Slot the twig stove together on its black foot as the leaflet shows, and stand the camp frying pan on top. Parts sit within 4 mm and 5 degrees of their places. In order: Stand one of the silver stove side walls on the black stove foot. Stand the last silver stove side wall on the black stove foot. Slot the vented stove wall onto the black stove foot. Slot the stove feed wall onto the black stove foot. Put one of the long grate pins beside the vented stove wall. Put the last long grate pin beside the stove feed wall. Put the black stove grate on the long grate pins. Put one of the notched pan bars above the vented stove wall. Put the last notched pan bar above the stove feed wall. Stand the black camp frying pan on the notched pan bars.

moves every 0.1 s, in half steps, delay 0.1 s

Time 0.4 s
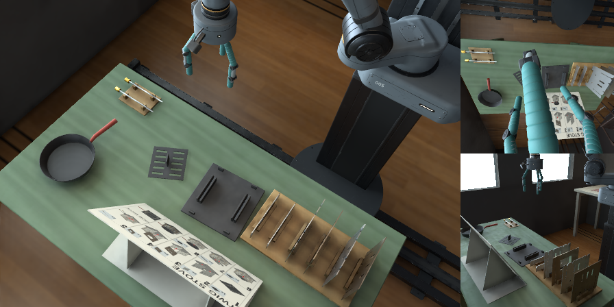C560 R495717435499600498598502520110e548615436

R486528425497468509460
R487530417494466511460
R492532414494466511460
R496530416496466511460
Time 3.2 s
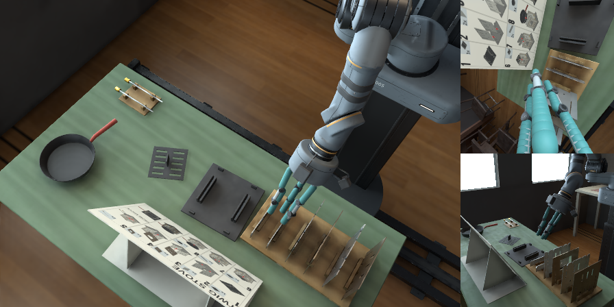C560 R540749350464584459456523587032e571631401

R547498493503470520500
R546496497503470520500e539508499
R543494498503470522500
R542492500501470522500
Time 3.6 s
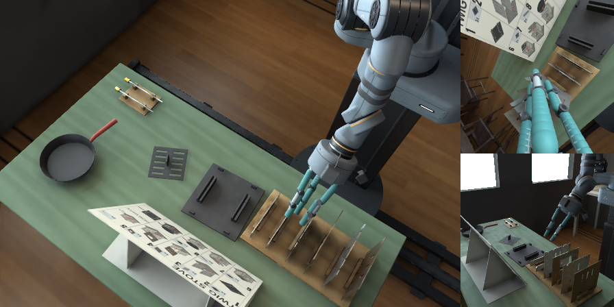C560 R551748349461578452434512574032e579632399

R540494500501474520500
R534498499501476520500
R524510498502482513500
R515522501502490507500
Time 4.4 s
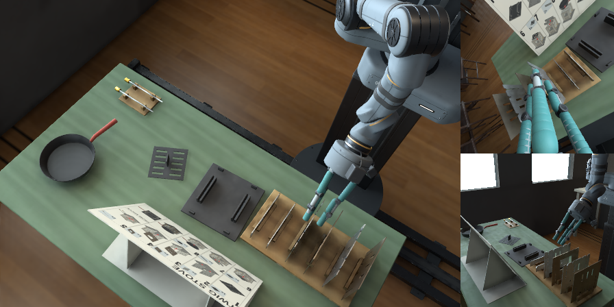C560 R560751349460572444418499557032e589638396

R500500500
hold
R500502500
R497512497
R492524493501500503500
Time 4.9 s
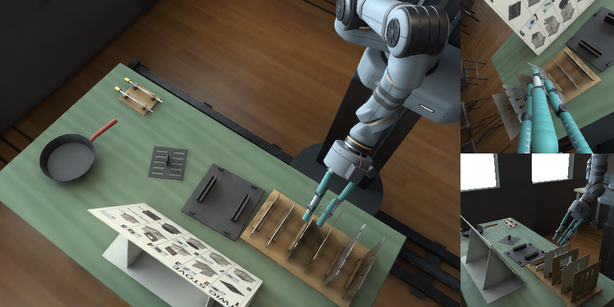C560 R560752349460572444418499557032e589639396

R494538494
R497546497500500500468
R500542500
R500532500
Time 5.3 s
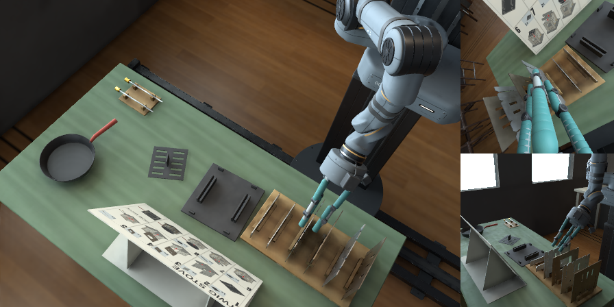C560 R559760348459572444418498557030e589646391

R500518500
hold
hold
hold
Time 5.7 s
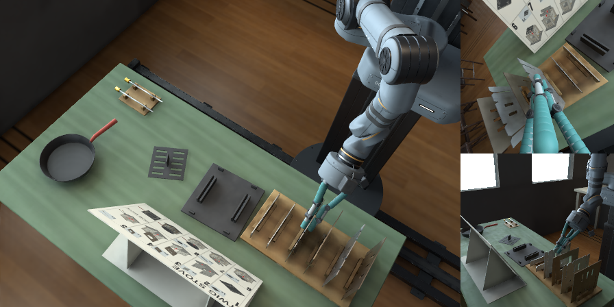C560 R559764348459572444418498557008e589651390

hold
hold
R499480502
R496460505
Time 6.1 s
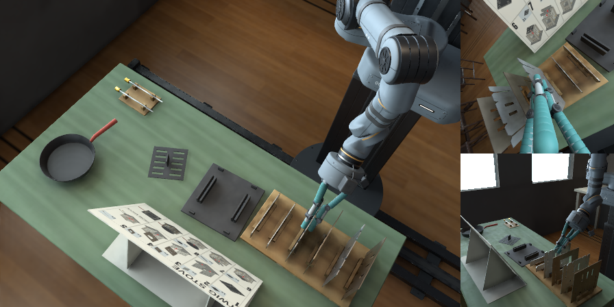C560 R559763348459572444418498557007e588651390

R483438511
R462426523499500502500
R439444535499496502500
R417472547
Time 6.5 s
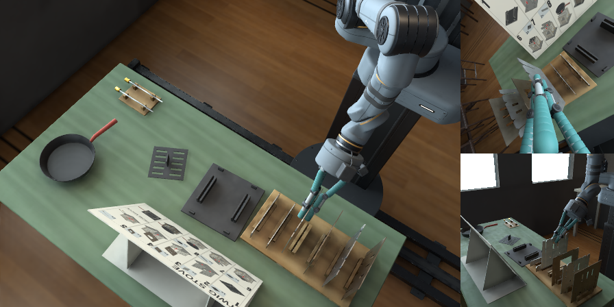C560 R553750351460572444418498556007e584639396

R406494554498498499500
R406504556500496500500
R406510556
R406510554499498502500
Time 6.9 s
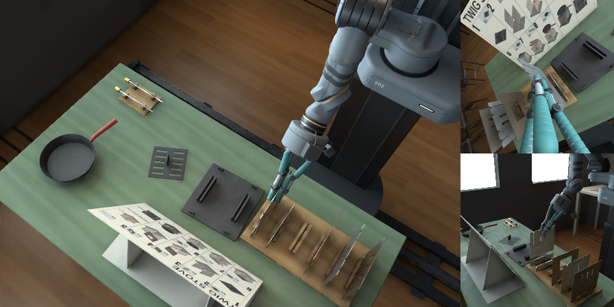C560 R533749362462573443416499554007e566636408

R406510554500498500500
R406510556500496500500
R408510556
R408508554499498502500
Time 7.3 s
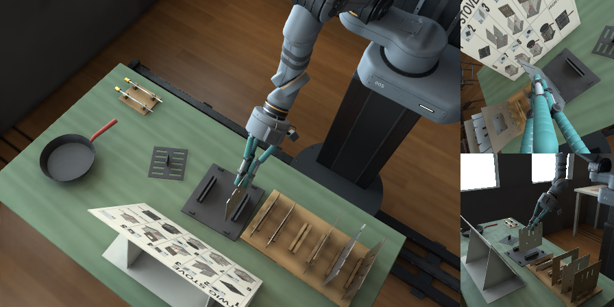C560 R512752374464573441415499552007e547639421

R414508550499498502500
R424508547500498500500
R443506535
R463500521499500502500
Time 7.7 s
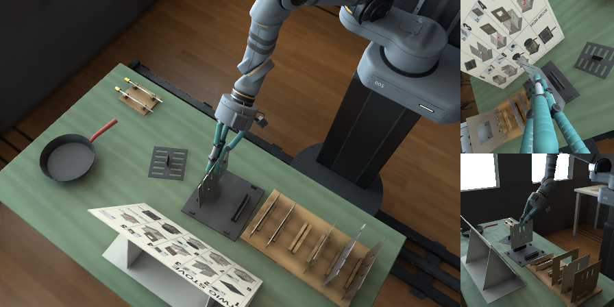C560 R494755384466573440414500550007e534643435

R481498510
R492498506
R497498503
hold
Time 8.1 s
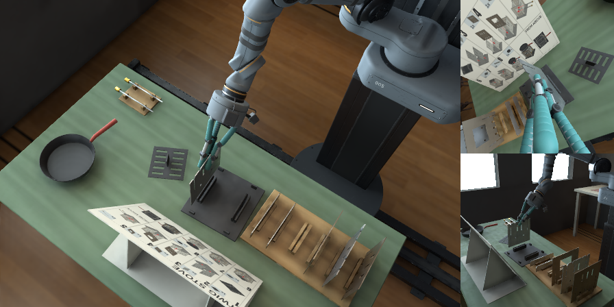C560 R490755386465572440414500550007e531645438

R500498500
hold
R500500500
R501506496499498497500
R502514494
R501522496
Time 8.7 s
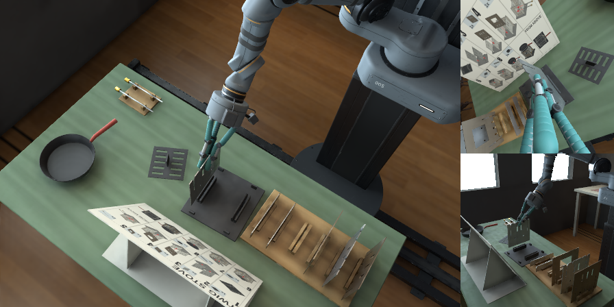C560 R490756386466572440413501550007e530645438

R503524499
R502522501
R499520502501500498500
R499520502
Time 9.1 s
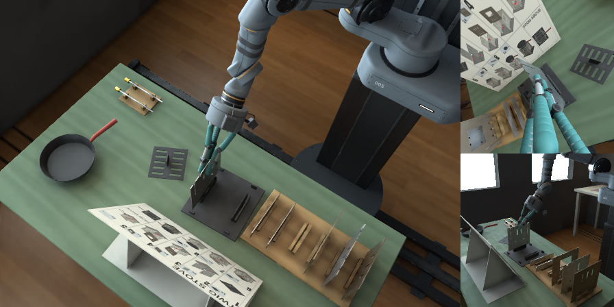C560 R490761385466572440413501549007e528650437

R500516500
R502510501
Re507506505
hold
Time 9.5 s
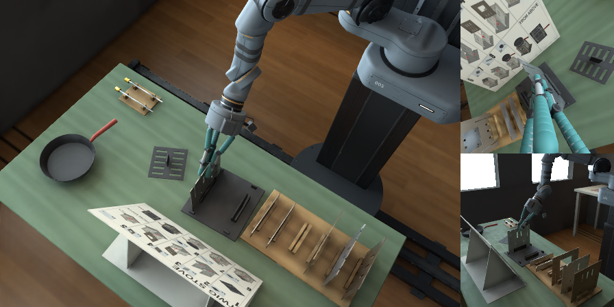C560 R490765385467573440413502549007e527653436

hold
R500500500500500500515
hold
hold
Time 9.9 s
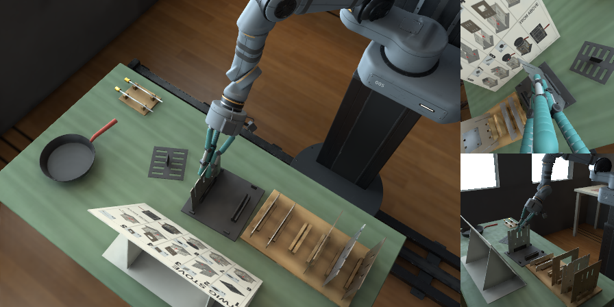C560 R490765385467573440413501549008e528654437

hold
hold
hold
R500498500500500500510
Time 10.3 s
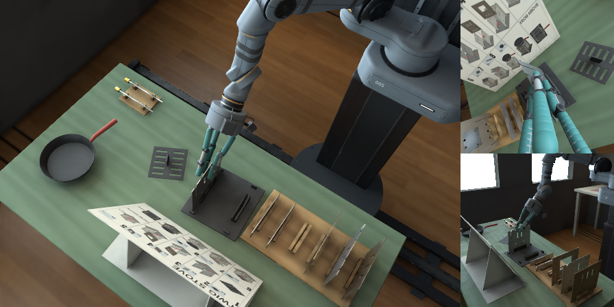C560 R490765385467573440413501549022e528654437

R500484500
R502466501
R505438498
R511420493499502497500
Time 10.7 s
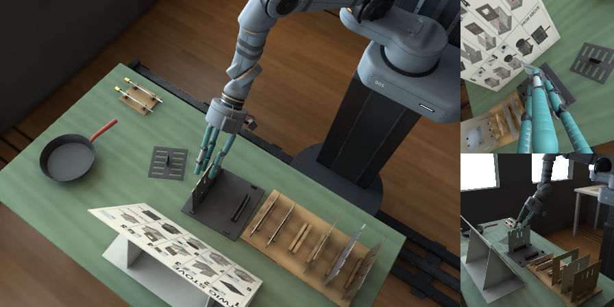C560 R490761385467572440413501549032e529650437

R530418481496508494500
R551426469493512489500
R573452456492516487500
R585478447491520484500
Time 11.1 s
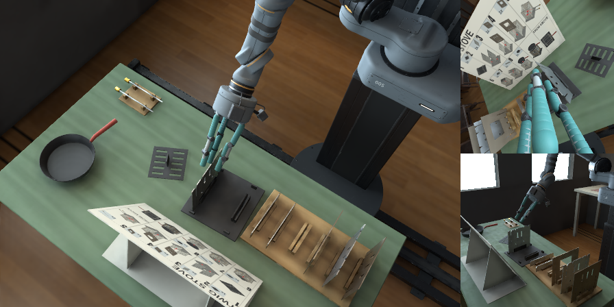C560 R497744382466572440416506554032e539635437

R590496443491522484500
R592504446491522484500e559496442
R591508448489522483500
R590506449489522483500
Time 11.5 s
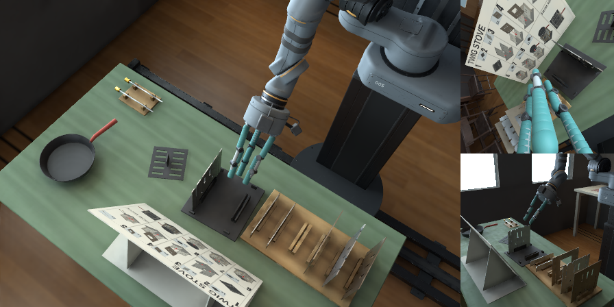C560 R516742371465573441428519566032e551630425

R590506449491522484500
R591508448491522484500
R591508448489522483500e581510457
R591506448489522483500e584510468
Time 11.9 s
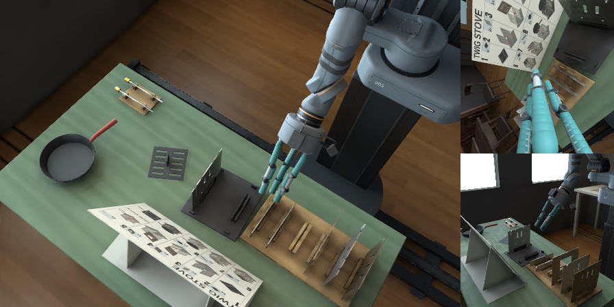C560 R536743360464572442444533576032e566631411

R590504449489522483500e578508460
R591506448491522484500e577506451
R590508445491522484500
R591508448489522483500
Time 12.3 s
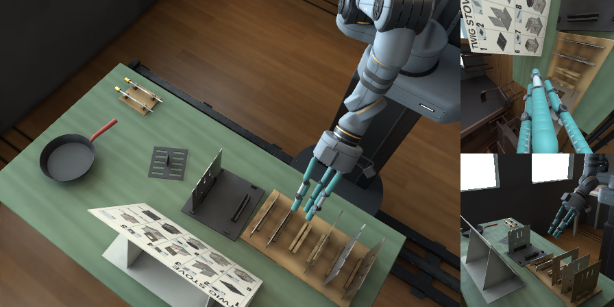C560 R556744349462572442462545581032e584632403

R590504449488522485500
R590506451490522486500
R581510452492520487500
R570512459492518487500
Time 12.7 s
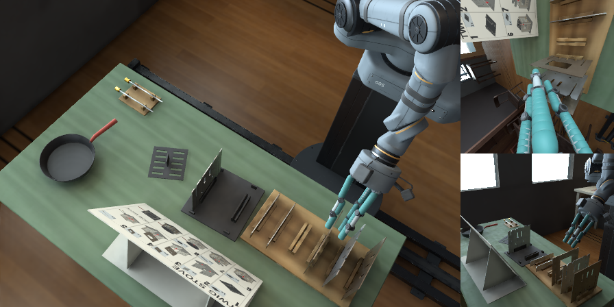C560 R576746337461572443482555582032e600635395

R545520476494512492500
R521524488497504497500
R506518496
R501510498
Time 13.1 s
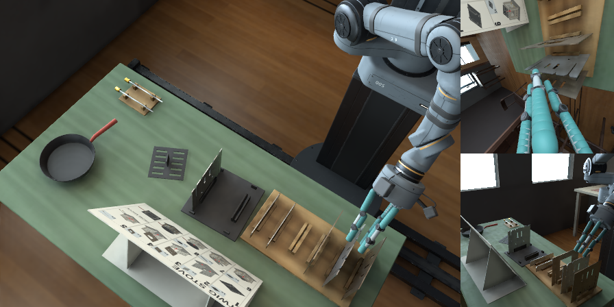C560 R587749332460573444494558581032e608640389

R500504500
hold
hold
R498500499
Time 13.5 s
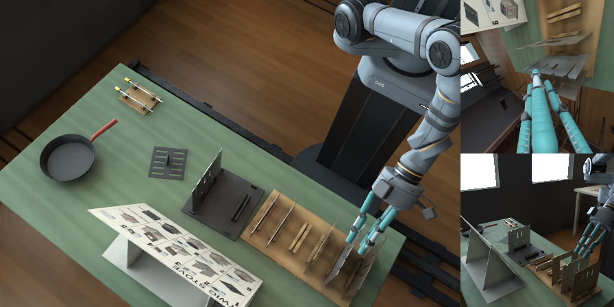C560 R587751331460573444493559581032e609641389

R498502499
R491512495500502500500
R486524491499502502500
R489538494
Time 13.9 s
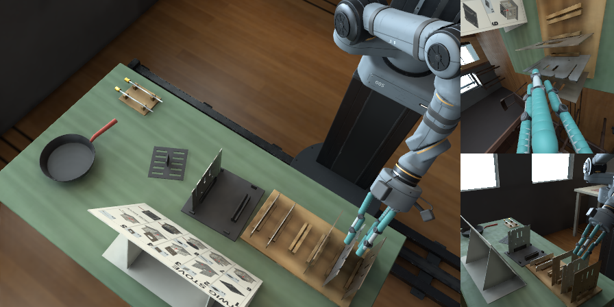C560 R586753331460572444494559581032e608642388

R495544496500500500468
R498540499
R500532500
R502518501
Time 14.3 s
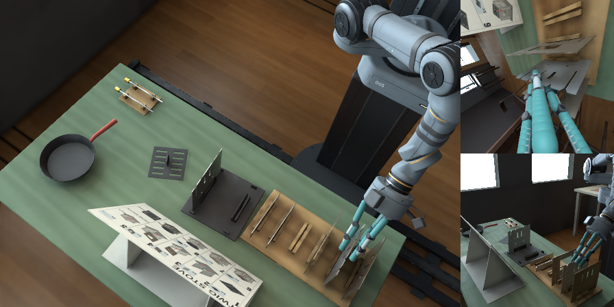C560 R584762330459572444494559581025e609650385

hold
hold
hold
hold
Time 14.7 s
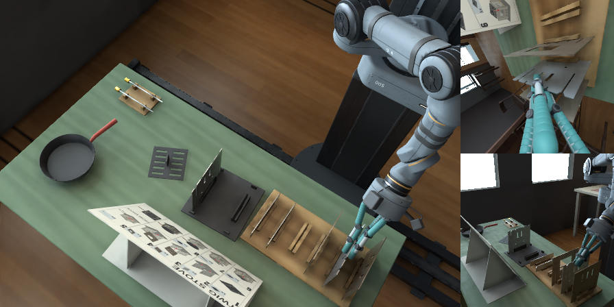C560 R585764330459572444494559581008e609652384

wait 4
R503498499
hold
hold
R502482501
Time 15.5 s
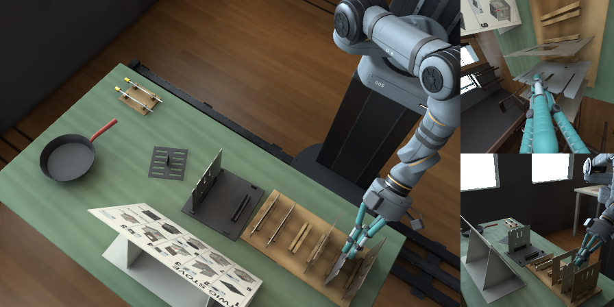C560 R585764330459572445494558581007e609652384

R502466501
R502452501
R500442500
R500424500
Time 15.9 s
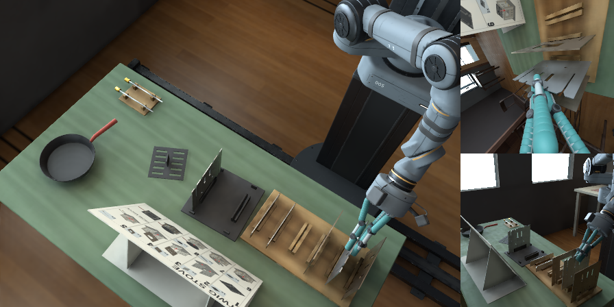C560 R585756330460573444494559581007e608647386

R500406500
R497396501
R492396504
R478404513
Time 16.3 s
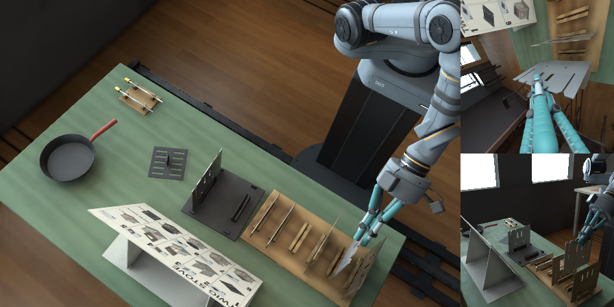C560 R585735330460573444494558581007e605630393

R459418526497500501500
R435454538497498501500e453470566
R416492551499498502500
R413520554499498502500
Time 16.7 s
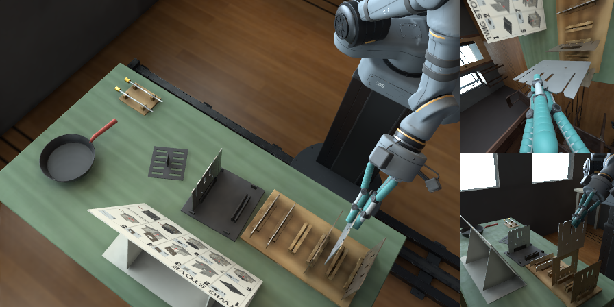C560 R574722336460572443493559580007e596618406

R415536553500498500500
R420542552500498500500
R420542552502496501500
R419542554
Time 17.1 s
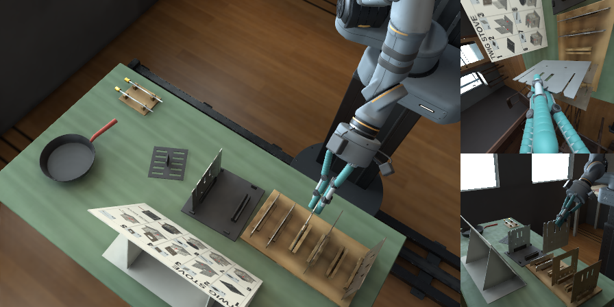C560 R556730347462572442491560579007e586621413

R417542553500498500500
R418540551500498500500
R420540552502498501500
R418540551500498500500
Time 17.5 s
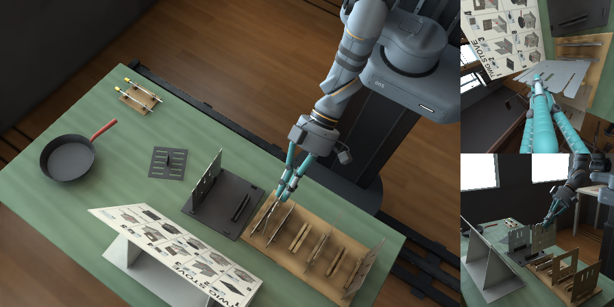C560 R538740358464572441490560579007e572628416

R420540550500498500500
R427540548502498501500
R439538540499498502500
R462534524
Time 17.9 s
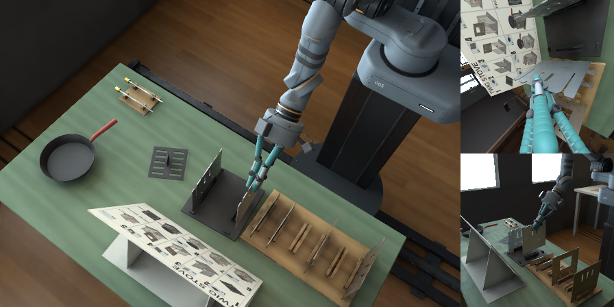C560 R521749369465572440488560579007e556636422

R483528511502500501500
R497518503502500501500e486514486
R500510500
hold
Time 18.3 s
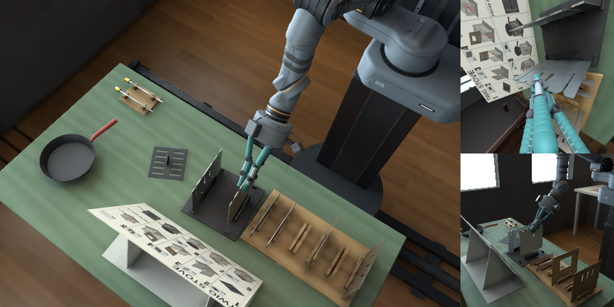C560 R518755371465572440488560579007e549643422

hold
hold
hold
R503508497502500501500
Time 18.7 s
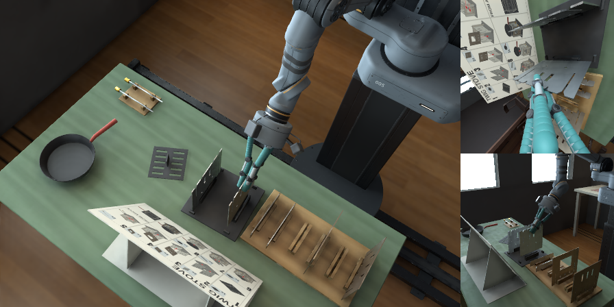C560 R517755371465572440488560579007e548643422

R504516495
R503520497
R501520498
R502522501
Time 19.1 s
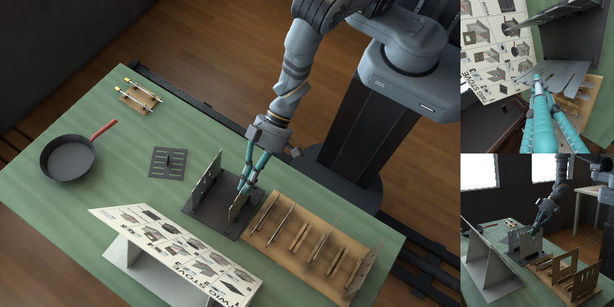C560 R518759370465573441488559580007e548646420

R502522501
R500520500
R500516500501500498500
R502508501
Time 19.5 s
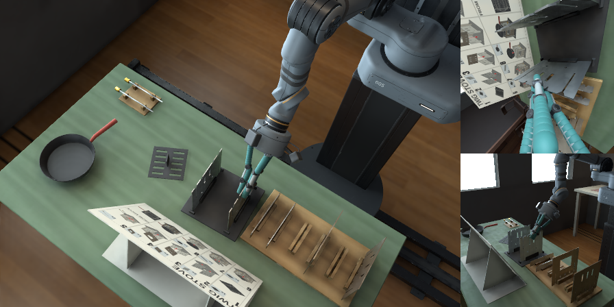C560 R518764370465573441488559580007e547651418

hold
hold
R500502500500500500515
hold
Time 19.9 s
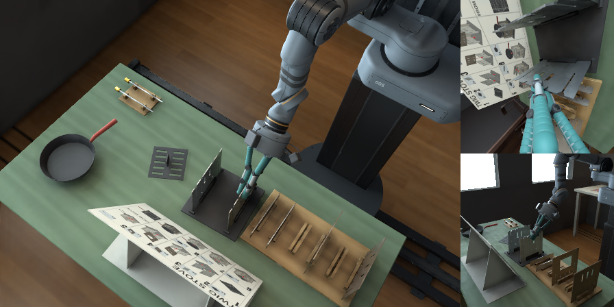C560 R518765370465573441488559580008e546652418

hold
hold
hold
hold
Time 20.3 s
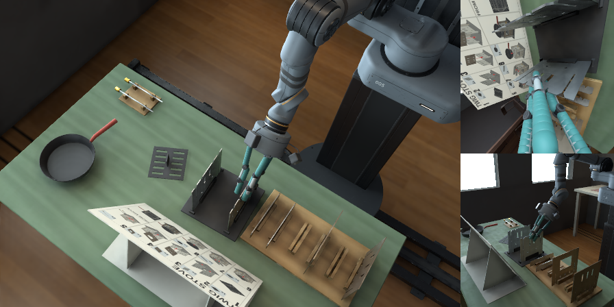C560 R518765370465573441488559580022e546652418

R502490501500500500510
R502474501
R508454494
R521434488
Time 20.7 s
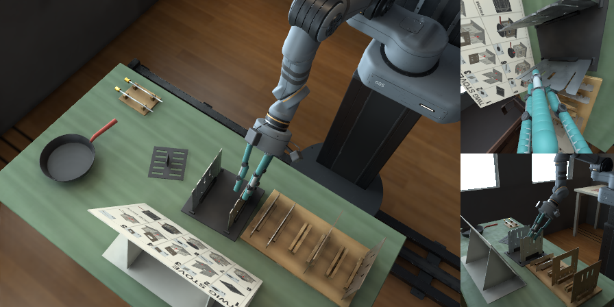C560 R518761370465573441488559580032e547649418

R541432474500502500500
R565448462
R581468451500502500500
R587486446499502502500
